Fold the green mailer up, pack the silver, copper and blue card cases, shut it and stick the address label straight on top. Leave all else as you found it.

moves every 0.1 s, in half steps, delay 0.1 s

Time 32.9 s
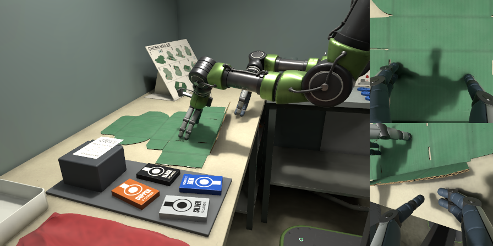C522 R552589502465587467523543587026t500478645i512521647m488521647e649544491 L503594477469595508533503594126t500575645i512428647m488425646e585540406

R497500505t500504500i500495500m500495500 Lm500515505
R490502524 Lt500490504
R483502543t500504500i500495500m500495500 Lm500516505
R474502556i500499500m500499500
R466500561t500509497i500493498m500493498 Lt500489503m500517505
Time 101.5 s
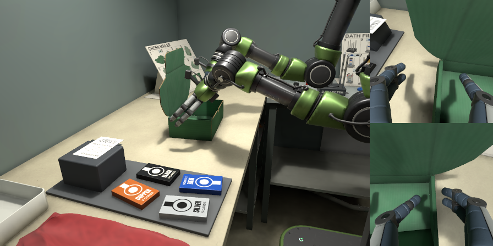C522 R514573515454586523524487596041t500470646i512528647m488528647e623554500 L496573457431571512519503598111t500567646i512439647m488439647e604556392

R510476530493468537500 L508496405513454484500
R509478531493470539500 L506498404513452484500t500498500
R509482531493470539500 L506500404513452484500
R509482531492470538500 L506502404512452481500
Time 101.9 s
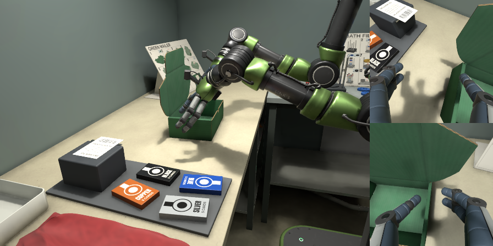C522 R515568519435576510509495599040t500471646i512528647m488528647e628555501 L498572442436577500495495600111t500565645i512437647m488437647e609556390

R509484531492468538500 L505504406512452481500
R509484531493468537500 L504504405512452481500
R506484532494468538500 L501506406511452483500
R506482532493470539500 L499508405511452483500
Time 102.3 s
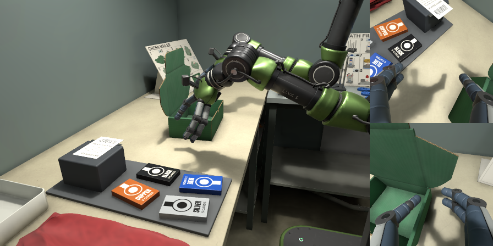C522 R516565524421561494493500600040t500471646i512528647m488528647e630555503 L499572427445583491469490595111t500565646i512437647m488437647e612556389

R506482532493470539500 L499508405511452483500
R506482532492470538500 L499508405513452484500
R506484528494474533500 L498508407513452484500
L498508407514452482500
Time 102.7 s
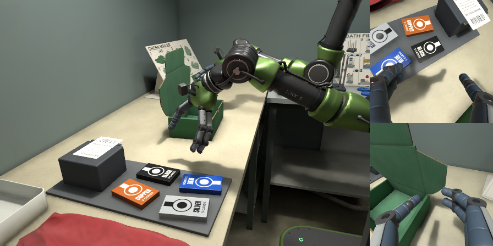C522 R516562529412543478476501597040t500471646i512528647m488528647e628554506 L499574412456588484445488583111t500565646i512437647m488437647e612556389

L497508404512452481500
L497508404512452481500
L497508404512454481500
L499510405511454483500
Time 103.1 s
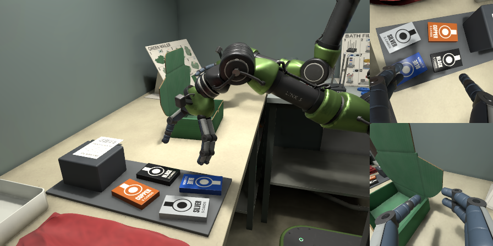C522 R517561531411534471469500595040t500471646i512528647m488528647e627553509 L499575398470593481425489565111t500565646i512437647m488437647e610556390

L497508404511454483500
L499510405511452483500
L497510404512452481500
L499516405512452481500
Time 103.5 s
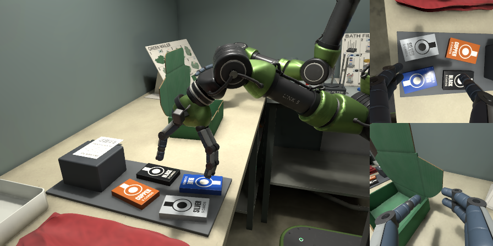C522 R517561531411534471469500595040t500471646i512528647m488528647e627553509 L499577383484597482410493543111t500565646i512437647m488437647e604556390

L498532416510458485500
L500556439507470490500
L500560464504482493500
L502544483
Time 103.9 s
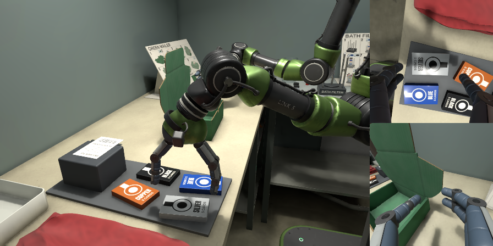C522 R516561531411534471469500595040t500471646i512528647m488528647e627553509 L499582370496599486402499521111t500565646i512437647m488437647e599556389

hold
hold
L503502499
hold
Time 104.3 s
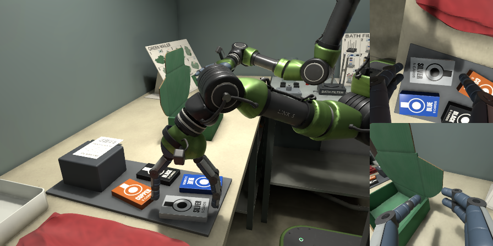C522 R517561531411534471469500595040t500471646i512528647m488528647e627553509 L499587368498599486402501517111t500565646i512437647m488437647e599556388

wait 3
R503498499 L503498499
hold
R504498500
hold
R503498499
hold
L502498501
hold
L500500500
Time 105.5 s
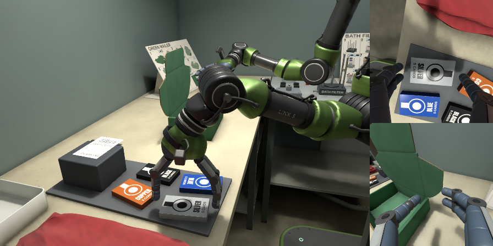C522 R517560531411534471469500595040t500471646i512528647m488528647e627553509 L499587368498599486402501517111t500565646i512437647m488437647e599556388

L496506500
L496522500
L498534499
L501532498
L503520499
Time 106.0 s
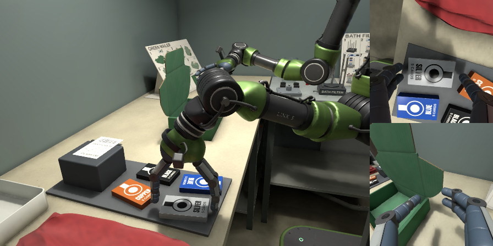C522 R517560531411534471469500595040t500471646i512528647m488528647e627553509 L499590368498599486402501517111t500565646i512437647m488437647e599556388

hold
hold
hold
Lt500496500i500503500m500504500
Lt500495500i500504500m500505500
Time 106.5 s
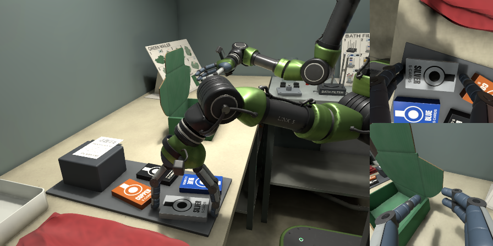C522 R517560531411534471469500595040t500471646i512528647m488528647e627553509 L499592368498599486402501517111t500565646i512437647m488437647e600556389

Lt500495500m500505500
Lt500495500i500504500m500505500
Lt500495500i500504500m500505500
Lt500495500i500504500m500506500
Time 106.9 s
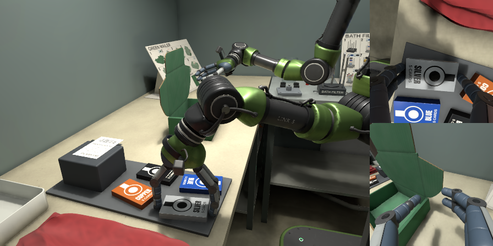C522 R517560531411534471469500595040t500471646i512528647m488528647e627553509 L499592368498599486402501517101t500559646i512441647m488441646e600556389

Lt500495500i500504500m500506500
Lt500499500i500499500m500502501
Lt500494500i500503500m500505501
Lt500489501i500508501m500509501
Lt500485501i500511501m500512501
Li500511501m500513501
Lt500486500i500512501m500514501
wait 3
L500494500
L500466500
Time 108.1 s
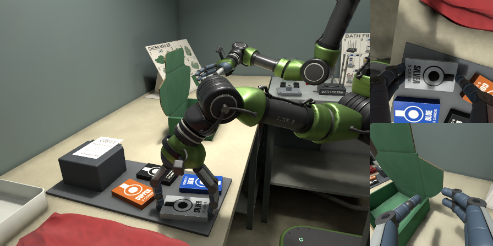C522 R517560531411534471469500595040t500471646i512528647m488528647e627553509 L499592368499599486402501517093t500554645i512444647m488444646e600556389

L501434503501502503500
L504408522501510503500
L509402547500520500500
L514422579500532500500
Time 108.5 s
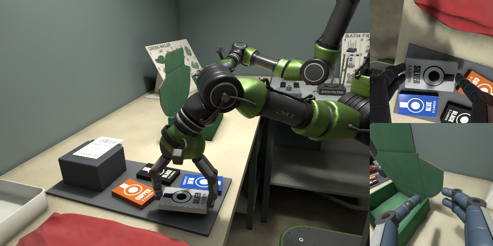C522 R517560531411534471469500595040t500471646i512528647m488528647e627554509 L499585368498599486402500519093t500554645i512444647m488444646e598556388

L515448602500542500500
L517472616500548500500
L518484624500550500500
L519488626500550500500
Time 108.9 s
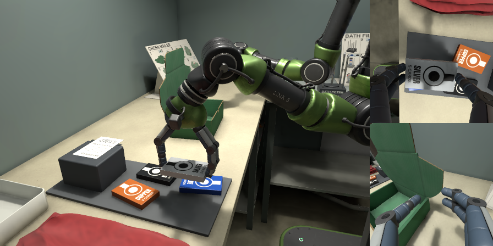C522 R517560531411534471469500595040t500471646i512528647m488528647e627554509 L500575382495599487407500537093t500554645i512444647m488444646e598556389

L519488626502550501500
L519488626503550499500
L519488626503550499500
L519488626501552498500
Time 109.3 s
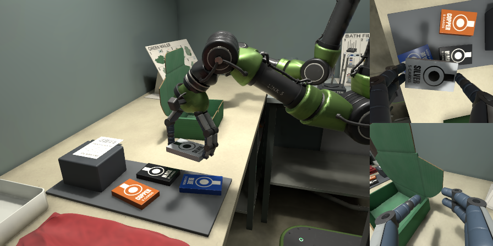C522 R517560531411534471469500595040t500471646i512528647m488528647e627554509 L502574402491599488421500561093t500554645i512444647m488444646e599556391

L519488626500552500500
L519488626502552501500
L519490625502550501500
L519490625503550499500
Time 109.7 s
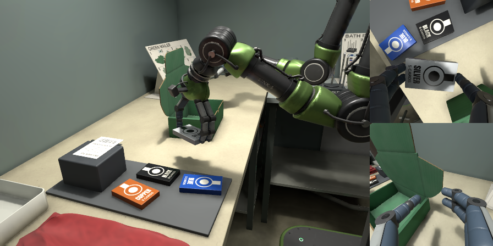C522 R517560531411534471469500595040t500471646i512528647m488528647e627554509 L504572422489599491441501581093t500554645i512444647m488444646e596555393

R503498499 L521492625501550498500
L521492625501552498500
L522492624502552501500
L522492624502552501500
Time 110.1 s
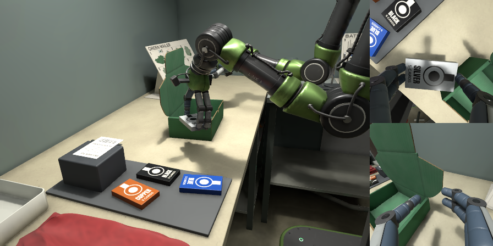C522 R517560531411534471469500595040t500471646i512528647m488528647e627554509 L506571442487599494465501594093t500554645i512444647m488444646e591554398

L522492624503550499500
L522494624503550499500
L522494624503550499500
L522494624502552501500
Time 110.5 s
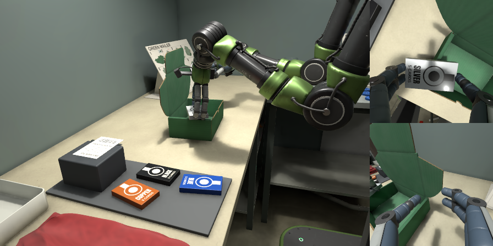C522 R517560531411534471469500595040t500471646i512528647m488528647e627554509 L509571462486599498492501600093t500554645i512444647m488444646e585552404

L521498621500550500500
L515524607500544500500
L510554586500534500500
L503584555503522499500
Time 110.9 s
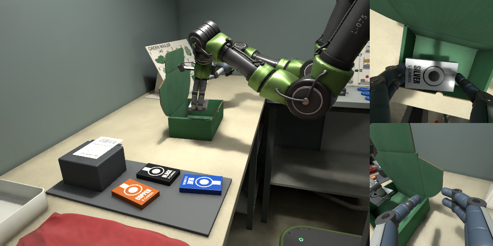C522 R517560531411534471469500595040t500471646i512528647m488528647e627554509 L512571481486599502518501598093t500554645i512444647m488444646e579549413

L497600528
L495600509
L496590500
L498562499
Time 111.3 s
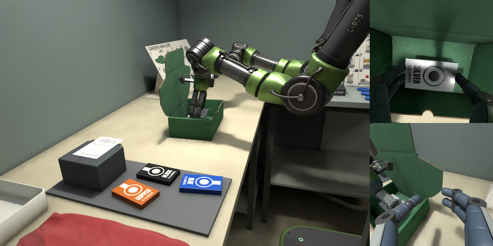C522 R517560531411534471469500595040t500471646i512528647m488528647e627554509 L511585488487599503528500596093t500554645i512444647m488444646e579548415

hold
hold
hold
hold
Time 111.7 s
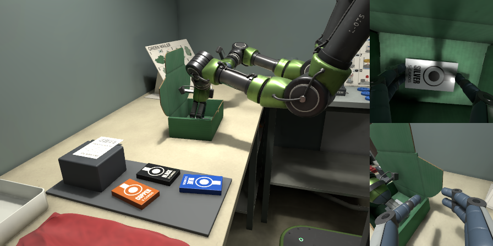C522 R517560531411534471469500595040t500471646i512528647m488528647e627554509 L511593488487599504528500596093t500554645i512444647m488444646e579548414

hold
hold
hold
L500498496
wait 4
Lt500493501i500506501m500507501
Lt500499500i500500501m500500501
Lt500501500i500498500m500498500
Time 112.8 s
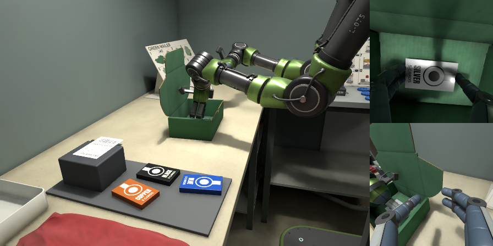C522 R517560531411534471469500595040t500471646i512528647m488528647e627554509 L511593488487599504528500596094t500555645i512444647m488444647e579548414

Lt500503500i500497500m500497500
Lt500504500i500497500m500497500
Lt500510500i500493500m500493500
Lt500508500i500496500m500495500
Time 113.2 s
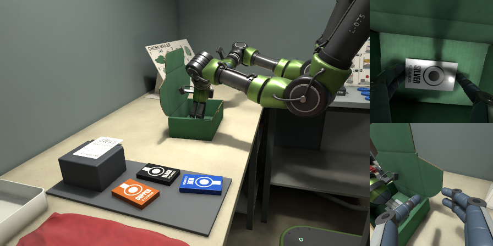C522 R517560531411534471469500595040t500471646i512528647m488528647e627554509 L511593488487599504528500596101t500558645i512440647m488440647e579548414

Lt500505500
Lt500501500i500500499
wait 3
L504480497
L506448496
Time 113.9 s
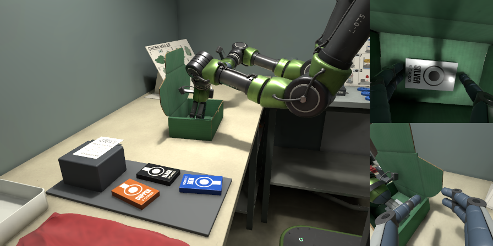C522 R517560531411534471469500595040t500471646i512528647m488528647e627554509 L511593488487599504528500596111t500565645i512437646m488436647e579548414

L510412494
L514382487500498500500
L509384464499490502500
L496410428499478502500
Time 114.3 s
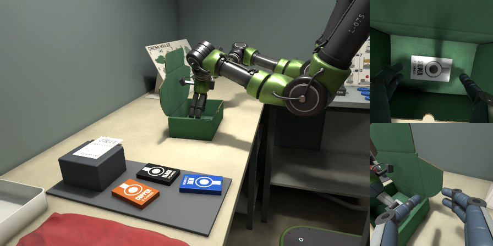C522 R517560531411534471469500595040t500471646i512528647m488528647e627554509 L512583487487599504528500596111t500565645i512437646m488436647e579548414

L482446394499466502500
L472474371499460502500
L465490361499456502500
L463496357499454502500
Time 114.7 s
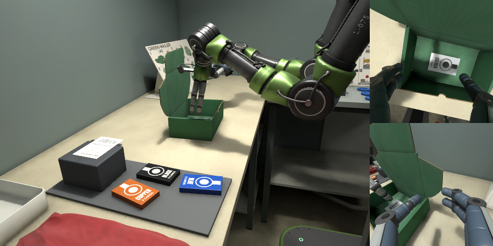C522 R517560531411534471469500595040t500471646i512528647m488528647e627554509 L510572474485599502513500599111t500565645i512437646m488436647e581550409

L463500357498454504500
L463502357496454503500
L462502359496454503500
L459502360496452503500
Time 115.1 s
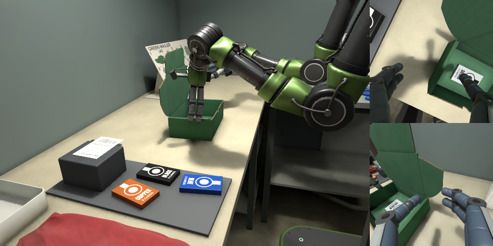C522 R517560531411534471469500595040t500471646i512528647m488528647e627554509 L505571452484599498489500599111t500565645i512437646m488436647e586553401

L454504362498452504500
L446508364498454504500
L438512367498454504500
L431514371498456504500
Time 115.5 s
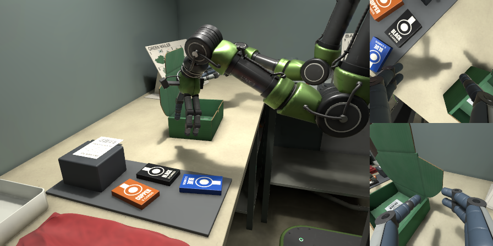C522 R517560531411534471469500595040t500471646i512528647m488528647e627554509 L498572430484598493464501593111t500565645i512437646m488436647e588554396

L427514375498454504500
L426514377498456504500
L424514376498456504500
L424514376498456504500
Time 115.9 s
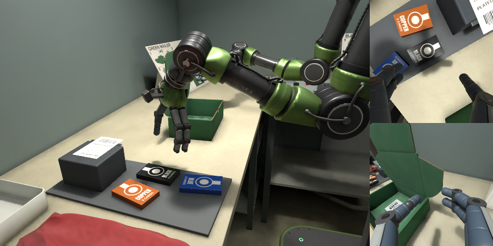C522 R517560531411534471469500595040t500471646i512528647m488528647e627554509 L487575410485598489443501582111t500565645i512437646m488436647e584553393

L426518377498456504500
L428522382498456504500
L441536400498464504500
L459558432499474502500
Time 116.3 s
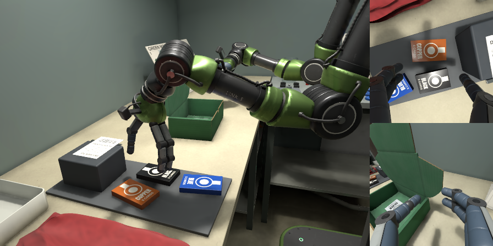C522 R517560531411534471469500595040t500471646i512528647m488528647e627554509 L475577391487598485425500566111t500565645i512437646m488436647e577551389

L479560462
L493546483
hold
hold
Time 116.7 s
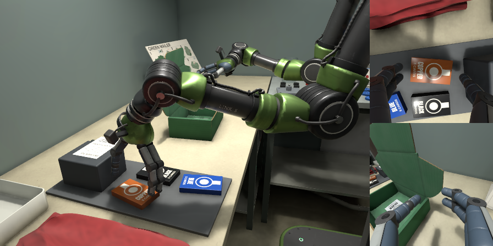C522 R517560531411534471469500595040t500471646i512528647m488528647e627554509 L470586382489598484418500557111t500565645i512437646m488436647e575550388

hold
hold
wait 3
L501498503
hold
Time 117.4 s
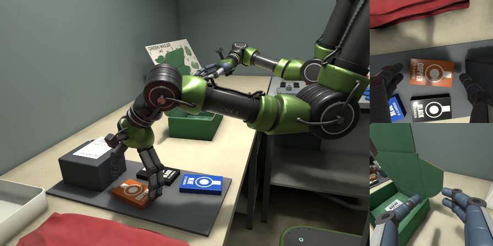C522 R517560531411534471469500595040t500471646i512528647m488528647e627554509 L470587382489598483418500557111t500565645i512437646m488436647e575550388

hold
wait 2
L503508499
L504518502
L504526502
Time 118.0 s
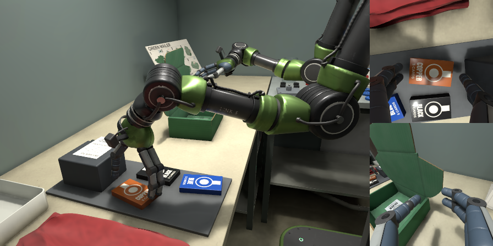C522 R517560531411534471469500595040t500471646i512528647m488528647e627554509 L470587382489598483418500557111t500565645i512437646m488436647e575550388

L504528502
L502520501
L502512501
L500504500499500502500
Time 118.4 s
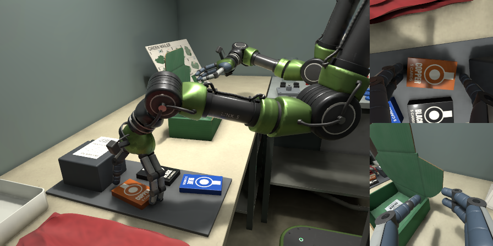C522 R517560531411534471469500595040t500471646i512528647m488528647e627554509 L470591382489598483418500557111t500565645i512437646m488436647e576551388

hold
hold
L503498499
Lt500495500i500505500m500504500
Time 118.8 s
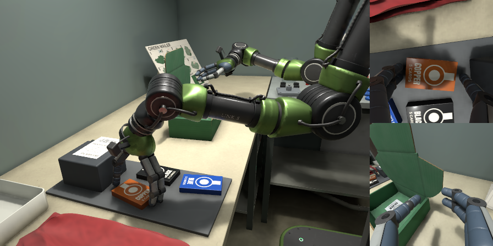C522 R517560531411534471469500595040t500471646i512528647m488528647e627554509 L470592382488598483418500557111t500565645i512437646m488436647e576551388

Li500506500m500505500
Lt500495500i500506500
Lt500495500i500506500m500505500
Lt500495500i500506500m500505500
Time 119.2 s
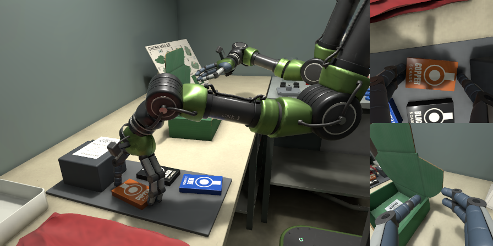C522 R517560531411534471469500595040t500471646i512528647m488528647e627554509 L470592382488598483418500557101t500560645i512443646m488440647e576551388

Lt500495500i500506500m500505500
Lt500499500i500501500m500505500
Lm500506500
Lm500506500
Lt500495501i500504501m500503501
Lt500489501i500508501m500506501
Lt500484501i500512501m500510501
Lt500484501i500513501m500511501
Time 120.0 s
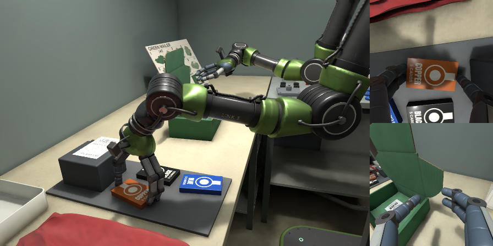C522 R517560531411534471469500595040t500471646i512528647m488528647e627554509 L470592382488598483418500557094t500556646i512445646m488445646e576551388

Lm500512501
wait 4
L502494501
L502462501
L504428505500502500500
L517404524500510500500
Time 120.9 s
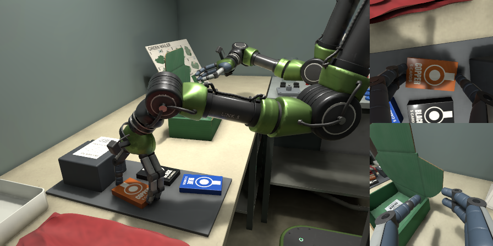C522 R517560531411534471469500595040t500471646i512528647m488528647e627554509 L470590383488598483418500557093t500555646i512446647m488445647e576551388

L536404552500520500500
L556426585500530500500
L571452608500538500500
L579472621500544500500
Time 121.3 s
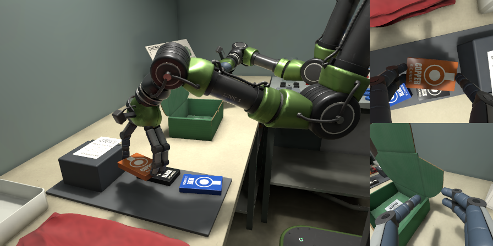C522 R517560531411534471469500595040t500471646i512528647m488528647e627554509 L475576391486598484424500565093t500555646i512446647m488445647e577551389

L584482626500546500500
L586484627500546500500
L585484629501548498500
L582486630501548498500
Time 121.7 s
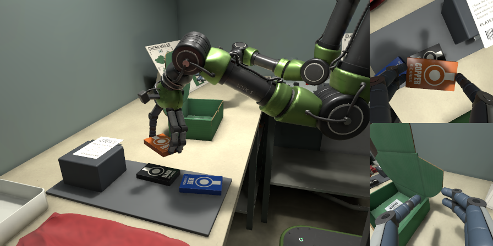C522 R517560531411534471469500595040t500471646i512528647m488528647e627554509 L487574411483598487443500582093t500555646i512446647m488445647e585553393

L579486630501548498500
L571488633501548498500
L562488637503548499500
L553490642503548499500
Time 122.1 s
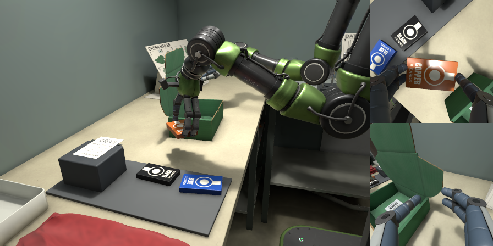C522 R517560531411534471469500595040t500471646i512528647m488528647e627554509 L498572432481598492465501594093t500555646i512446647m488445647e590554396

L547492645502548501500
L543492645500548500500
L542492647500550500500
L542492647501550498500
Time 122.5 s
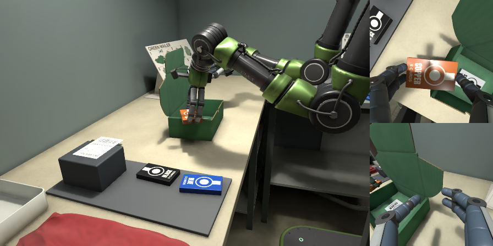C522 R517560531411534471469500595040t500471646i512528647m488528647e627554509 L505571455479598497491501600093t500555646i512446647m488445647e588553401

L541494644503548499500
L538504641503546499500
L535520630503542499500
L522552597502532501500
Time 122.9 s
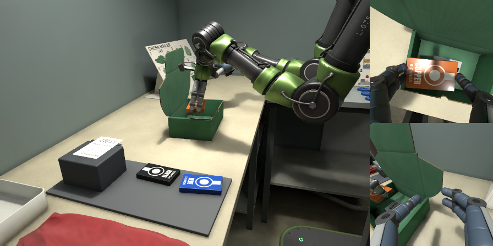C522 R517560531411534471469500595040t500471646i512528647m488528647e627554509 L510571478479598503517501599093t500555646i512446647m488445647e582551409

L509582561502520501500
L499598529
L495594509
L497566501
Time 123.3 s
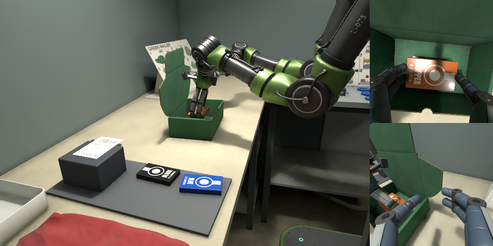C522 R517560531411534471469500595040t500471646i512528647m488528647e627554509 L512583489480598505528501596093t500555646i512446647m488445647e581549414

L499536497
hold
L500502496500500500500
hold
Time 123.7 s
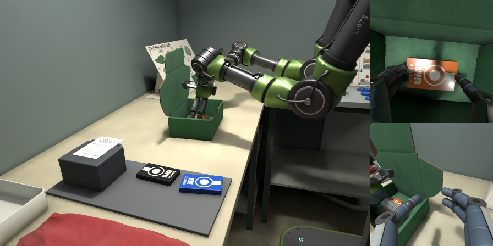C522 R517560531411534471469500595040t500471646i512528647m488528647e627554509 L511590489480598506528500596093t500555646i512446647m488445647e582550413

L501498498
L501498498t500489501i500510501m500509501
Lt500496500i500503500m500503500
Lt500501500i500499500m500499500
Lt500502500i500498500m500498500
Lt500503500i500497500m500497500
Lt500504500i500496500m500496500
Lt500505500i500495500m500495500
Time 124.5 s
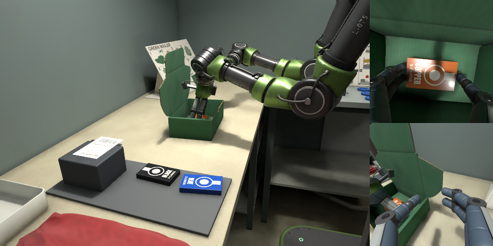C522 R517560531411534471469500595040t500471646i512528647m488528647e627554509 L511590489480598505528500596099t500559645i512443647m488443647e582550413

Li500496500m500496500
hold
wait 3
L501494498
L504468497
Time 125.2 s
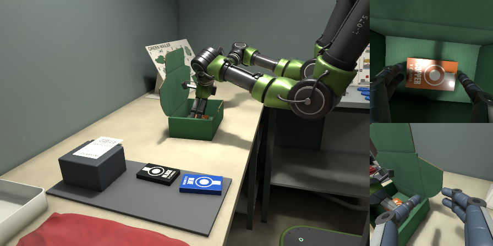C522 R517560531411534471469500595040t500471646i512528647m488528647e627554509 L511590489480598505528500596107t500563645i512438647m488438647e582550413

L509434496
L516400495
L520386492
L517410493
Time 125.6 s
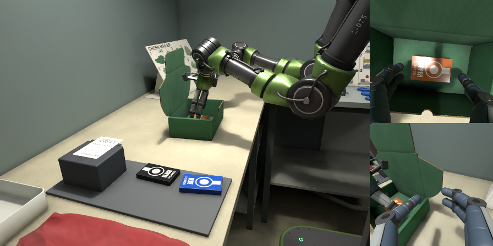C522 R517560531411534471469500595040t500471646i512528647m488528647e627554509 L512580488480598506528500596107t500563645i512438647m488438647e582549413

L512446495
hold
hold
hold
